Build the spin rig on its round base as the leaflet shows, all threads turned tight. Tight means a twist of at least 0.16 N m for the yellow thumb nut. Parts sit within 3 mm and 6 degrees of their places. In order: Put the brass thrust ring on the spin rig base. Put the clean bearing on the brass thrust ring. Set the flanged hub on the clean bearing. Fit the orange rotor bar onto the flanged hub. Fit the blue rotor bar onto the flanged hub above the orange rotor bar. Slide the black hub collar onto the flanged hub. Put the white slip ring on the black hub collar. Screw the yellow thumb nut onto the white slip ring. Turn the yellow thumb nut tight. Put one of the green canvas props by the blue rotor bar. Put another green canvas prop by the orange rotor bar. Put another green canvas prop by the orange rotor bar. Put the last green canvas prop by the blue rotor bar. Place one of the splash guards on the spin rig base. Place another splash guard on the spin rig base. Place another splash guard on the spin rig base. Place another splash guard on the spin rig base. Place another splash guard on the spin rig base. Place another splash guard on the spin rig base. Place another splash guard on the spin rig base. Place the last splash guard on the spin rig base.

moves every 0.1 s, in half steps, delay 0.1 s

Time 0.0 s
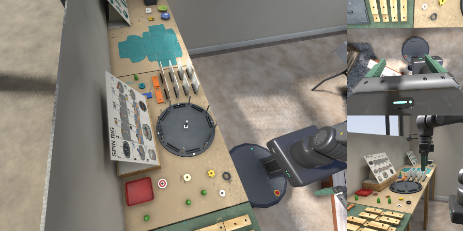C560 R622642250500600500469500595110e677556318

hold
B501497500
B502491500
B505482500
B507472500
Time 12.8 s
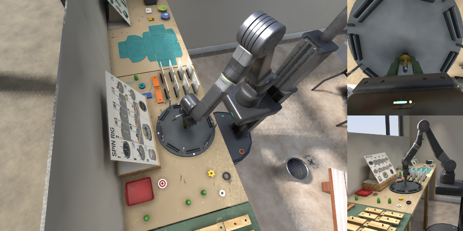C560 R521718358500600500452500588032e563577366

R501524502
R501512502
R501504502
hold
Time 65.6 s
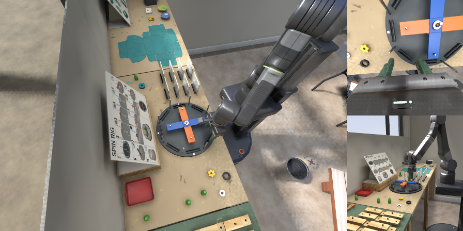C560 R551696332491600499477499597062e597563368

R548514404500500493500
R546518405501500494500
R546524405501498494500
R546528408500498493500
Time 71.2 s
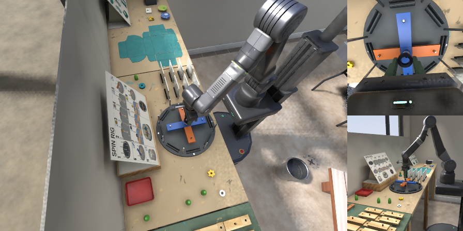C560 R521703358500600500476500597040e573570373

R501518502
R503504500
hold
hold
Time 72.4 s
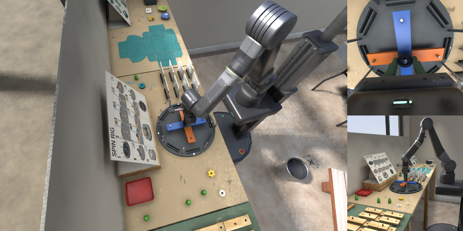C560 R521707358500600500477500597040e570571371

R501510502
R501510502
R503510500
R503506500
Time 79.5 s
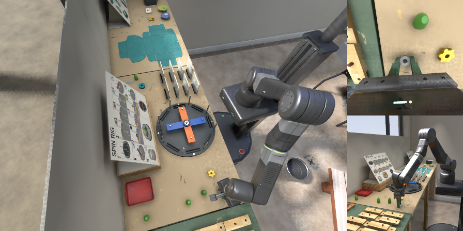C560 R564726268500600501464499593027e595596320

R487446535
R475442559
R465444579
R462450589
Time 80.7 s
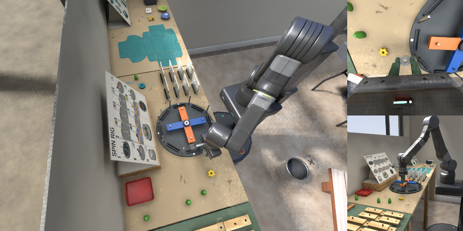C560 R540698319500600500464500593027e586569360

R456476598
R455482599
R455490599
R458498597
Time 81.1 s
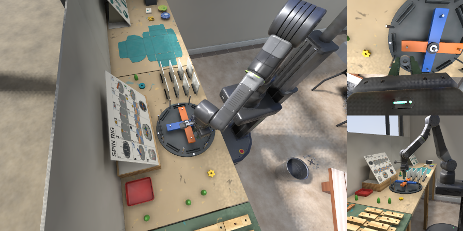C560 R530694341500600500464500593027e583566371

R463512583
R469526566
R482534539
R493532518
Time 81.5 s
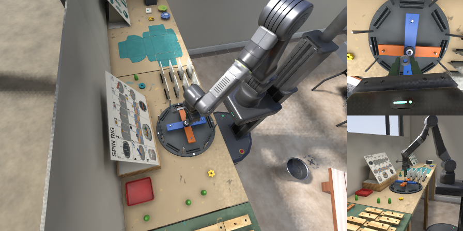C560 R522698357500600500464500593027e576567375

R499518506
hold
hold
hold
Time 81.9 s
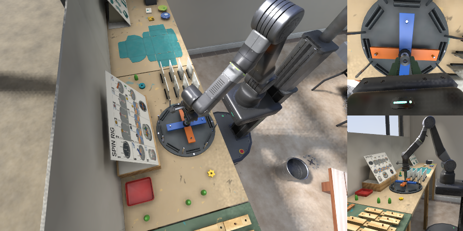C560 R521701358500600500464500593027e575568374

hold
hold
R502500499
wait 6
R501500502
R502502503
R502506503
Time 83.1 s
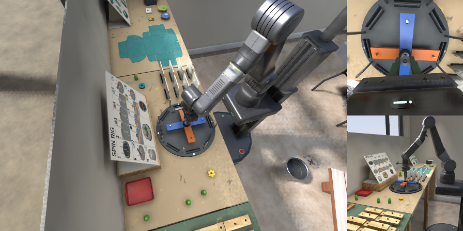C560 R521701358500600500464500593027e574569373

R501508502
R501510502
R501510502
R501510502
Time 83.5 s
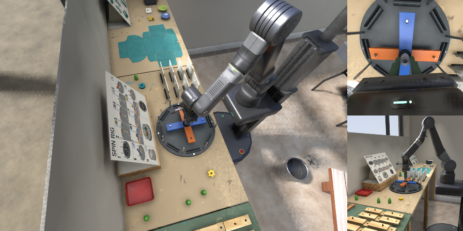C560 R521704358500600500464500593027e573570372

R501510502
R503510500
R503510500
R501510502
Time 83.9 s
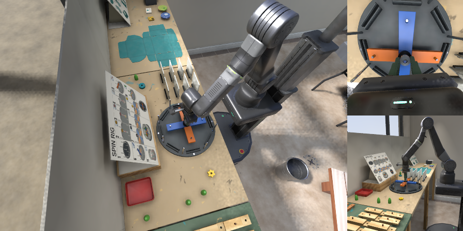C560 R521706358500600500464500593027e571571371

R501510502
R501506502
hold
hold
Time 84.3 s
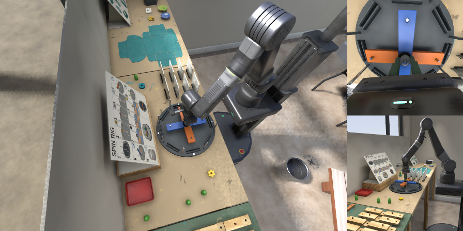C560 R521708358500600500464500593027e570572371

R503500500500500500519
hold
hold
R501500502
hold
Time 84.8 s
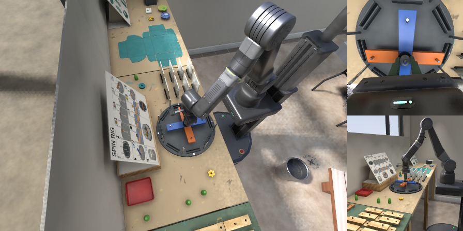C560 R521708358500600500464500593027e570572371

hold
hold
hold
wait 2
R502482499500500500510
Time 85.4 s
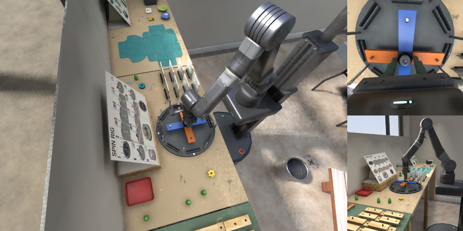C560 R521708358500600500464500593046e570572371

R507464492
R517456467498496501500
R528460441498490501500
R537476419500486500500
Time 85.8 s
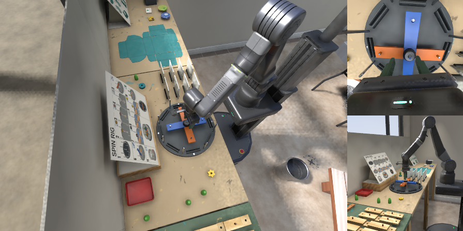C560 R525700351500600500461500592056e578568371

R542490410500486500500
R544502406499486498500
R544508406499484498500
R543512407499484498500
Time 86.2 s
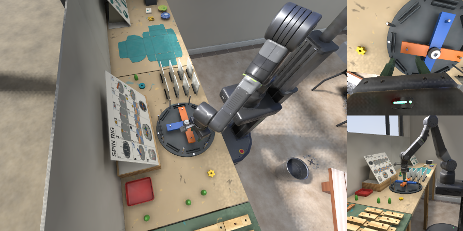C560 R534700330500600500450500587056e583569362

R543514407499486498500
R543518407498486501500
R544522409498484501500
R541526411499484498500
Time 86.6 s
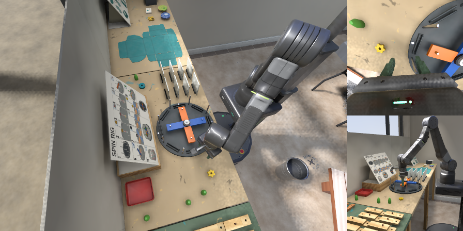C560 R544704309499600500441499580056e587574350

R539532415499486498500
R533538430497490500500
R524540449497492500500
R515536471
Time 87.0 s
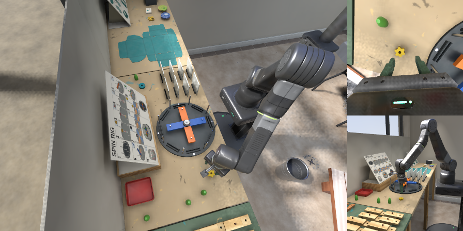C560 R551712293500600500434500575056e589581338

R508528487500498500500
R503514498
R501504502
hold
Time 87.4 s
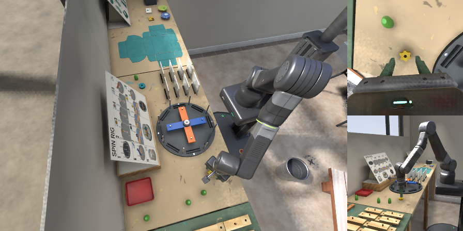C560 R552716291500600500433500574056e588584335

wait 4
R501498504
hold
hold
hold
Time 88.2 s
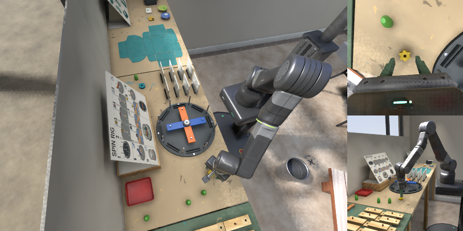C560 R552716292500600500433500574056e588584335

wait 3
R501514502
R501532502500498500500
R501538502
R500534500
R501526502
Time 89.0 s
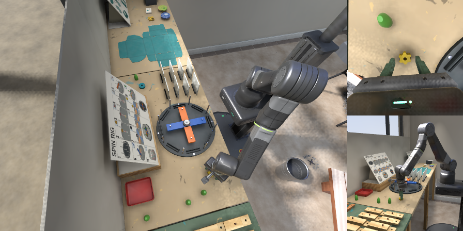C560 R552723292500600500432500574056e586589330

R501514502
hold
hold
R501498504498500501467
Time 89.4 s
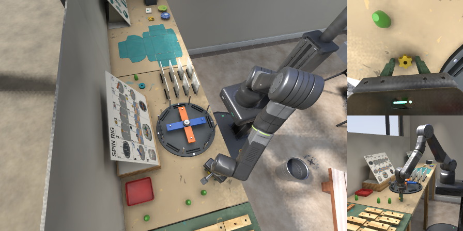C560 R552726291500600500432500574056e586590329

hold
R501498502
hold
hold
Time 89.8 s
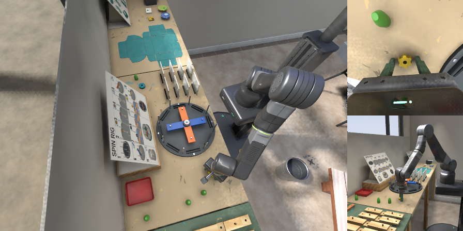C560 R552726292500600500432500574041e586590329

hold
hold
hold
R500480503
R499458506500498500500
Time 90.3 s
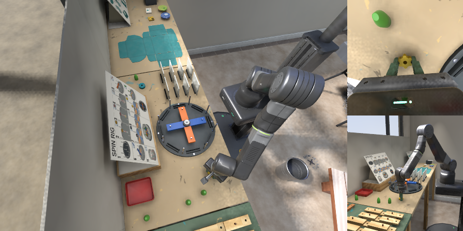C560 R552725291500600500432500574035e586589330

R496434515500492500500
R490418527500486500500
R483418543500478500500
R476428558502470499500
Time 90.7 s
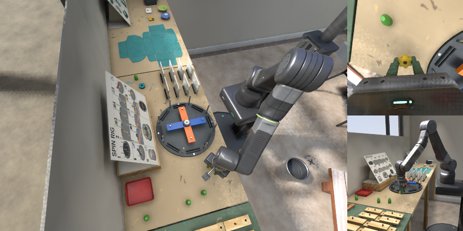C560 R550708297500600499425500566035e589578342

R473442563502464499500
R472458566500464500500
R471468567500464500500
R471474567500464500500
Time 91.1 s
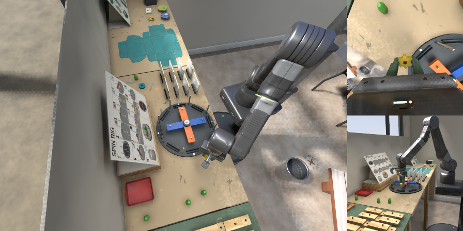C560 R543698311501600499410501543035e588571354

R471480567501464502500
R472486566501464502500
R472488566500464500500
R472490566502464499500
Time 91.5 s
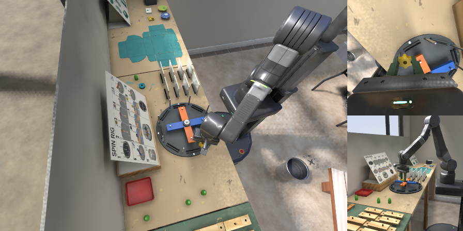C560 R536695326501600499401501516035e586568363

R471490567501464502500
R472494566501464502500
R472496566500464500500
R472498566500464500500
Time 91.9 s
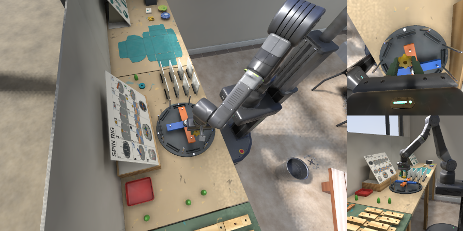C560 R530694340501600500401501488035e583566370

R472502566501464502500
R474508565501464502500
R476514558501468502500
R481522547501474502500
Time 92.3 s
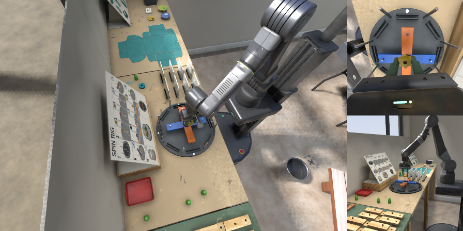C560 R523696354500600500408500462035e579566374

R489526531500484500500
R495526516500492500500
R499516506
hold
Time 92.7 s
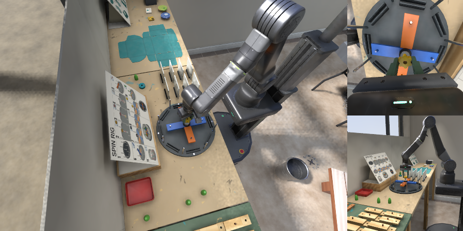C560 R521701358500600500411500454035e575568374

R501498502
hold
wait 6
R502500499
hold
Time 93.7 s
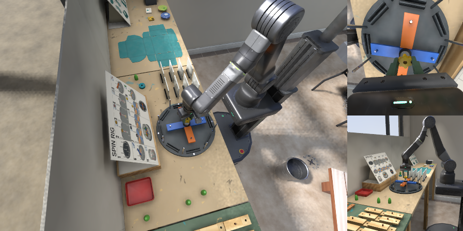C560 R521701358500600500411500454035e575568374

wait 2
R503500500
R504502499
R504504499
R503506500
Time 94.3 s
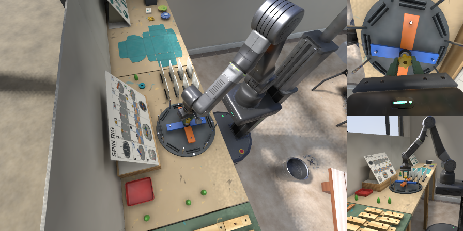C560 R522702358500600500411500454035e574569373

R501508502
R501508502
R503506500
R503504500
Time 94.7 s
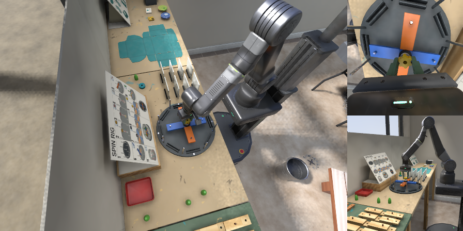C560 R522704358500600500411500454035e573569372

R503504500
R503498500
hold
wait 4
R503498498500544500500
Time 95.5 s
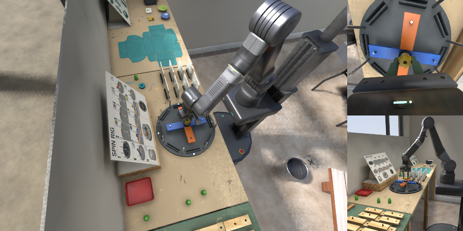C560 R521704358500600500411500454035e573569372

R502498499500588500500
R502498499500602500500
R502498499500604500500
R502498499500606500500
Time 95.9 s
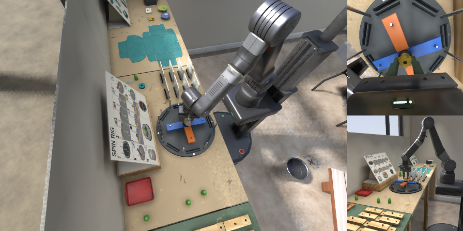C560 R521704358500600500403500525035e573570372

R502498499500606500500
R502498499500604500500
R502498499500604500500
R503498500500606500500
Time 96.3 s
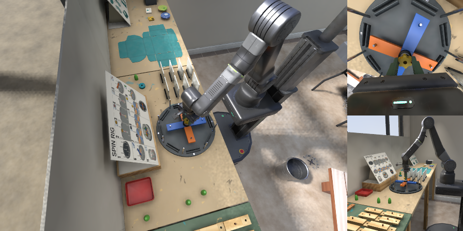C560 R521704358500600500450500587035e573570372

R503498500500606500500
R503498500500604500500
R503498500500604500500
R503498500500606500500
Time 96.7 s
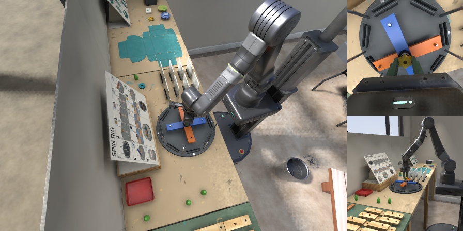C560 R521704358500600500528500596035e573570373

R503498500500606500500
R503498500500604500500
R503498500500604500500
R503498500500604500500
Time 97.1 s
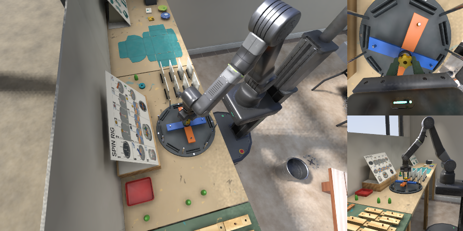C560 R521704359500600500589500546035e573570373

R503498500500604500500
R503498500500604500500
R503498500500604500500
R504498499500604500500
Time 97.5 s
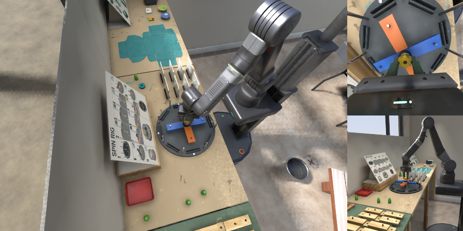C560 R521704359500600500595500468035e573569373

R504498499500596500500
R503498500500560500500
hold
R503498500
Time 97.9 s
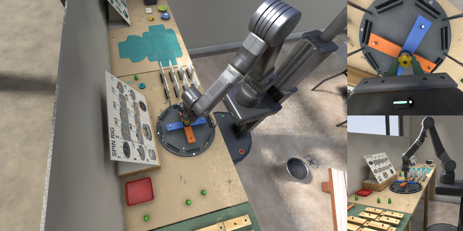C560 R522704358500600500571500429035e573569373

R503498500500500500500
R503498500500500500512
hold
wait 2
R503500500500494500500
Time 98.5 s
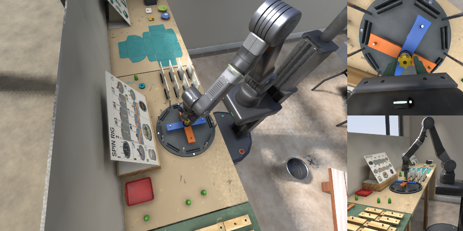C560 R522704358500600500571500429047e573569373

R501500502500456500500
R501498502500416500500
R501498502500398500500
R501498502500396500500
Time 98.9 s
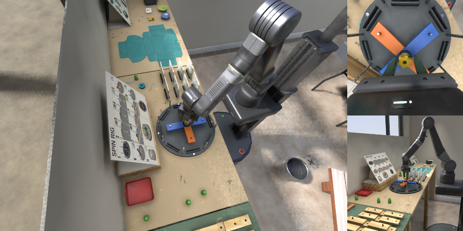C560 R522704358500600500597500475047e573569373

R501500502500396500500
R503500500500396500500
R503498500500396500500
R500498500500396500500
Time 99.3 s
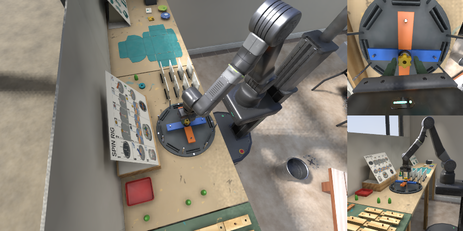C560 R522704358500600500585500553047e573569372

R501498502499396498500
R501500502499396498500
R501500502500396500500
R501498502500396500500
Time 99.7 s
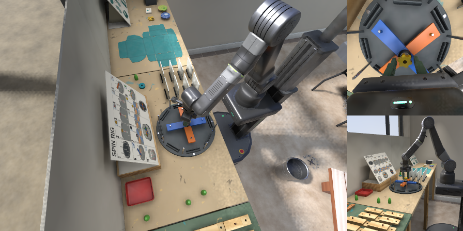C560 R522704358500600500521500598047e573570373

R503498500500396500500
R500498500500396500500
R500498500500396500500
R501500502500396500500
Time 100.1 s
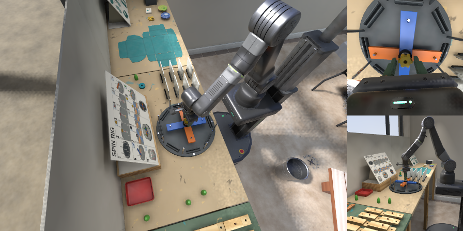C560 R522704358501600500444500583047e573570372

R501500502500396500500
R501498502500396500500
R501498502500396500500
R503498500500396500500
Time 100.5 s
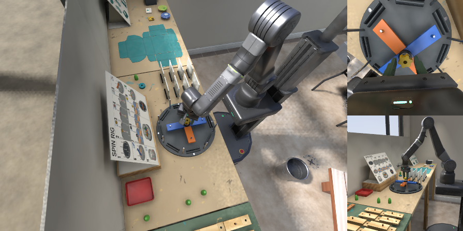C560 R521704358501600501401500517047e573570372

R503500500500396500500
R501500502500396500500
R501498502500396500500
R501498502500396500500
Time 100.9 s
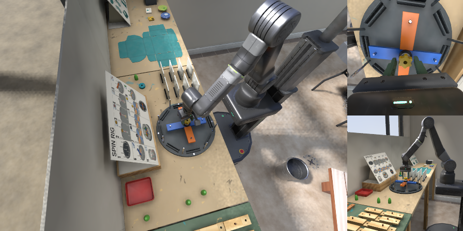C560 R522704358500600501420501441047e573570372

R501498502500396500500
R500500500499404498500
R500500500499440498500
R501498502
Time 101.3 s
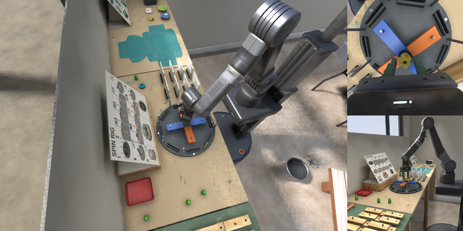C560 R521704358501600501473501404047e572570372

hold
R501498502498500501476
hold
hold
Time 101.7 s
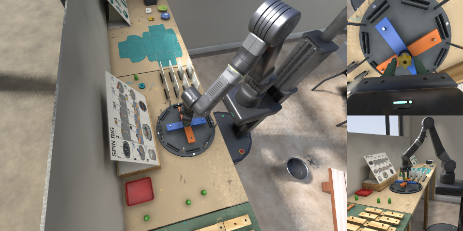C560 R521704358500600500474500403038e573570372

hold
R503500500500508500500
R503500500500546500500
R503500500500584500500
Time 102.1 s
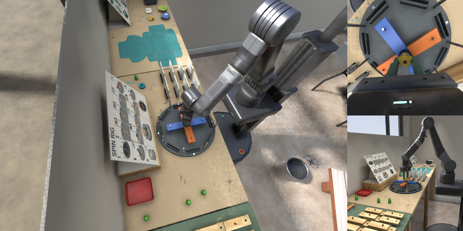C560 R521704358500600500459500409035e573570372

R503500500500600500500
R503500500500604500500
R503500500500606500500
R503500500500606500500
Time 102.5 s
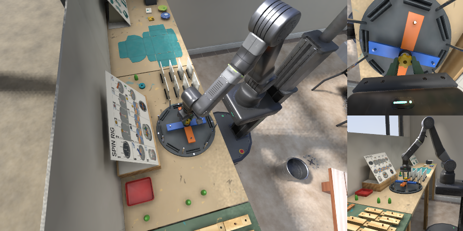C560 R521704358500600500406500465035e573570373

R503500500500604500500
R503500500500604500500
R502500499500604500500
R502500499500604500500
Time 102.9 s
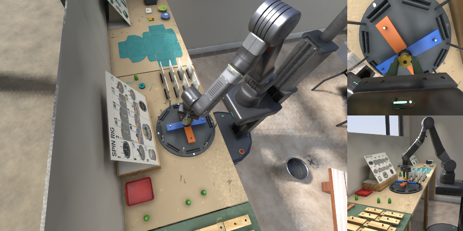C560 R521704358500600500410500543035e573570372

R502500499500604500500
R502500499500604500500
R502500499500604500500
R502500499500604500500
